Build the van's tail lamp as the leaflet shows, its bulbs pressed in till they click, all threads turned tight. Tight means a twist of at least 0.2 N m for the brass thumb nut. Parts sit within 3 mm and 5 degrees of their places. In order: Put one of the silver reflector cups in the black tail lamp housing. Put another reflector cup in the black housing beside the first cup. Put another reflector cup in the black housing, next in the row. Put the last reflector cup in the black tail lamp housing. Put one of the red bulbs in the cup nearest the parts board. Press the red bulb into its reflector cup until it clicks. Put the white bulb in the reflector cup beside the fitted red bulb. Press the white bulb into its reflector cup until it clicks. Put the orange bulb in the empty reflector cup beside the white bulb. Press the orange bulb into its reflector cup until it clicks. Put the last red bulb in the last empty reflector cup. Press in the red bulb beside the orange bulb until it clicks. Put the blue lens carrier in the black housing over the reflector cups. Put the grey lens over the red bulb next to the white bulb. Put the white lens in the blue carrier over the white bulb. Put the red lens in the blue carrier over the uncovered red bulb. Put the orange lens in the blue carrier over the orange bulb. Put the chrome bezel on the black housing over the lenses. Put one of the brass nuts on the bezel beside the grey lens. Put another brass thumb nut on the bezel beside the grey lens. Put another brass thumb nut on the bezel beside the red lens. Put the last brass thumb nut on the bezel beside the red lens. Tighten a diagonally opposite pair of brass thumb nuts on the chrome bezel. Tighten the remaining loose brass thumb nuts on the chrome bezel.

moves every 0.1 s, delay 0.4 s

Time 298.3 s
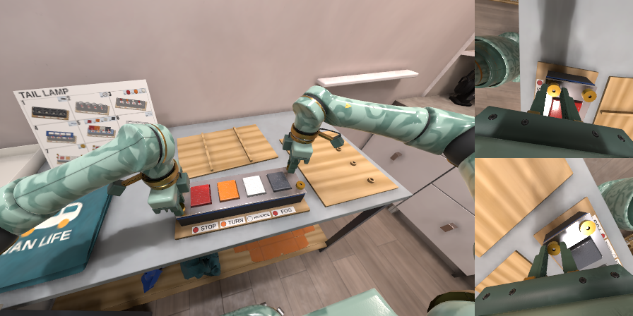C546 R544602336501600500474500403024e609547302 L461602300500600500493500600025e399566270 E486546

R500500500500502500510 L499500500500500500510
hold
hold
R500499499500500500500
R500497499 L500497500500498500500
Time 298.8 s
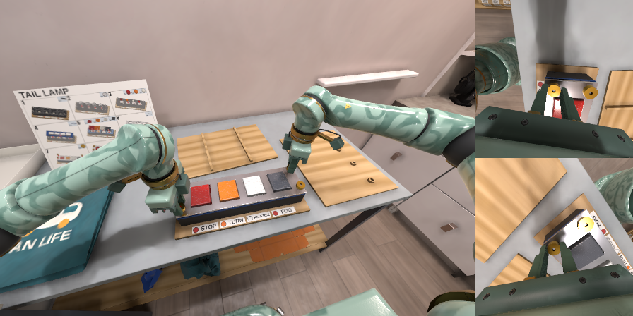C546 R544602336501600500472500404025e609547302 L461602300500600500495500600024e399566270 E486546

R501484500 L500487500500492500500
R504469501500500500536 L499475499500486501535
R516463503 L494466497500483500500e492466505
R529464506 L488462496500482500500e487465499
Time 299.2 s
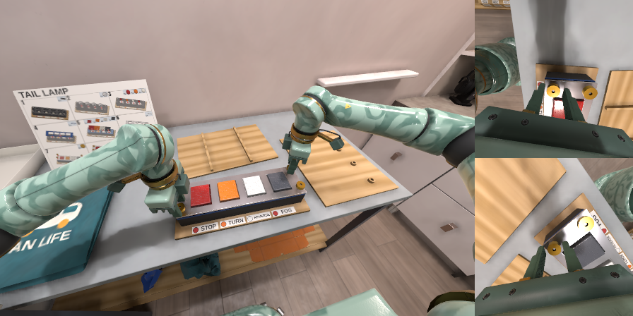C546 R544602336501600500471500404034e609547302 L460602300500600500495500600034e399566270 E486546

R533471508 L478467494500483500500
R530479507 L470474492500485500500
R521487504 L471482492499488500500
R513492503 L476486493499491500500
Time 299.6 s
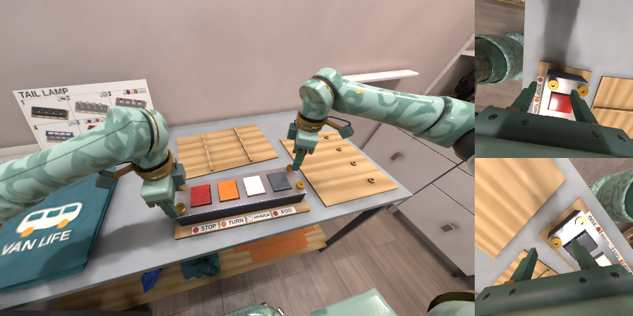C546 R549589337501600500471500404070e613540299 L459590300500600500473500596069e395552271 E486546

L485491496500494500500
L491495498500497500500
R500500500500499500500 L496497499
L499499499
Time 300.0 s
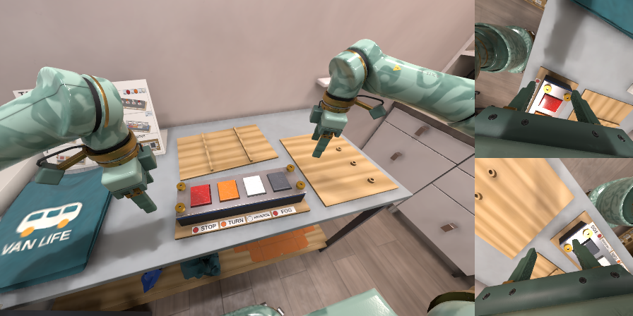C546 R560581340500600500471500404070e617538295 L447580297500600500454500589069e385543264 E486546

hold
hold
hold
hold
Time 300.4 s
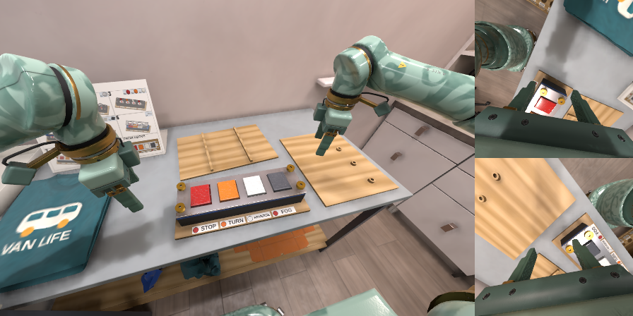C546 R561580340500600500472500404070e617537295 L444578296500600500450500587069e384542261 E486546

hold
hold
hold
hold
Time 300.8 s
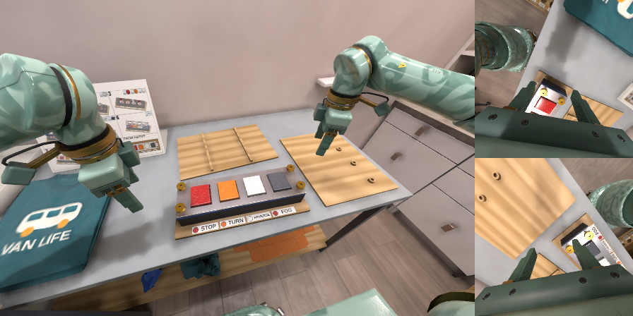C546 R561580340500600500472500404070e617537295 L444578296500600500450500587069e384542262 E486546

hold
hold
hold
hold
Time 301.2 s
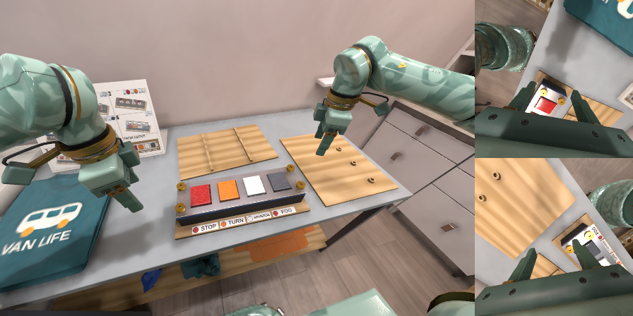C546 R561581340500600500472500404070e617537295 L444578296500600500450500587069e384542262 E486546

done
